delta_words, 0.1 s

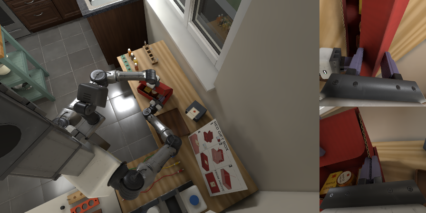R -12 1237 639, 63 2 78, 78 7 -63, 2. L -68 1168 712, 12 97 19, 55 -22 80, 42. Base. Camera 1333, -3 91 42, 100 3 0

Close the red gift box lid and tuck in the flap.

R right 1 down 2 near 1 tipaway 0 close 2 L right 1 down 4 away 1 tipaway 3 tipright 2 close 1 B500500500
